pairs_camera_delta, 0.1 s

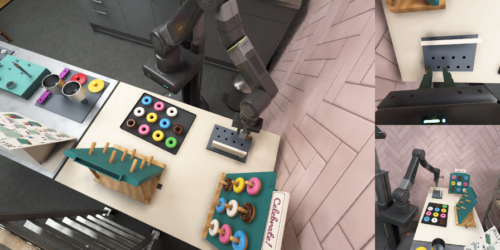R 248 36 815, 9 47 88, -94 -26 23, 26. Base. Camera 888, -1 -41 -91

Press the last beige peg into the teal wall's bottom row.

position x=+42 y=-2 z=+15 rotation rx=+2.9 ry=-2.1 rz=+2.6
